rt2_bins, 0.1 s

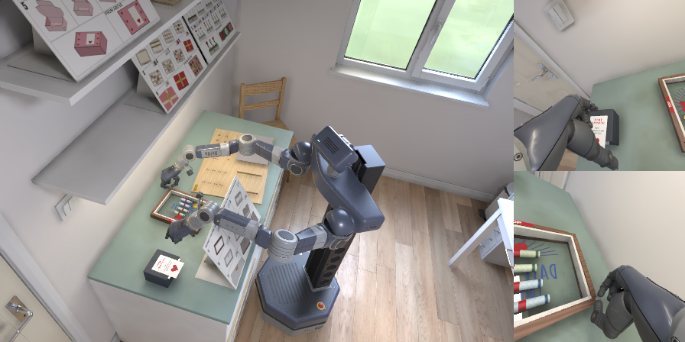R 714 -389 33, 4 1 -100, 98 18 4, 1, tips 17 34 107, 19 56 108, 7 44 67, -10 41 60, -22 41 54. L 692 41 202, 1 -14 -99, -100 8 -2, 64, tips 15 7 125, 15 -101 125, 6 -44 74, -9 -40 66, -21 -40 60. Base. Camera 694 877 1422, -24 -67 -70, -96 25 9

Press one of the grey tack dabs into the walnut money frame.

0 128 128 126 128 128 128 253 128 128 128 128 128 128 128 128 128 128 128 128 128 128 128 128 128 128 128 128 128 86 128 128 128 128 128 128 128 128 128 128 128 128 128 128 128 128 128 128
